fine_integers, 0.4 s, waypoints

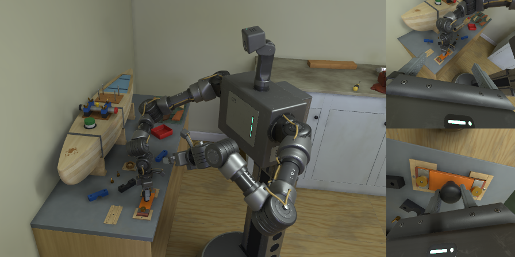R 486 -225 62, 0 0 -100, 17 98 0, 44. L 457 86 488, 0 -82 -57, -100 1 -3, 110. Base. Camera 938 1053 1273, -41 -75 -52, -89 46 4
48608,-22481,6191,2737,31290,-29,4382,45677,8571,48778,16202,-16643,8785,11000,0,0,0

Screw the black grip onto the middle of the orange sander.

48624,-22485,6177,2739,31333,80,5882,45674,8553,48775,16208,-16644,8783,11000,6,-1,2
